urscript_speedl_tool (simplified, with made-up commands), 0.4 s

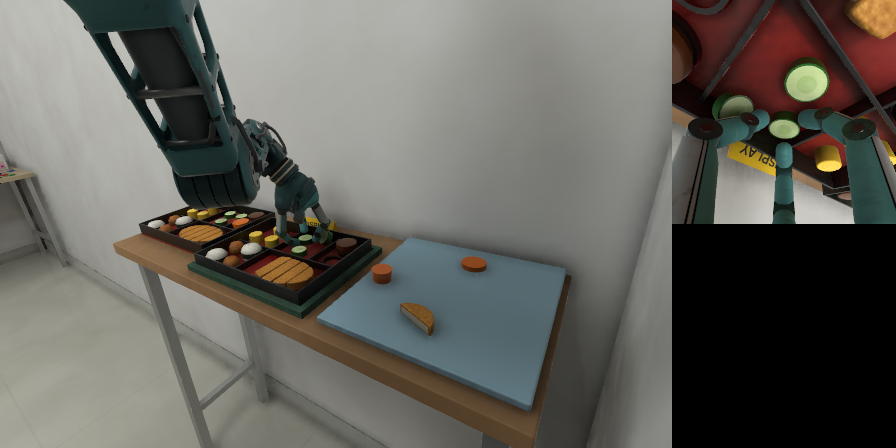R -99 320 727, 3 96 29, -93 -7 36, 36, tips 0 -26 152, 22 13 152, -23 13 152. Base. Camera 345, -3 38 92, 100 9 0

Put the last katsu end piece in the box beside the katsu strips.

speedl(in_tool([-0.016, 0.005, -0.052, 0.00, 0.00, 0.00]), a=5)
rq_move(193)
set_thumb([0.000, 0.000, 0.000])
set_index([0.000, 0.000, 0.000])
set_middle([0.004, 0.000, 0.000])
set_base([0.000, 0.000, 0.000])
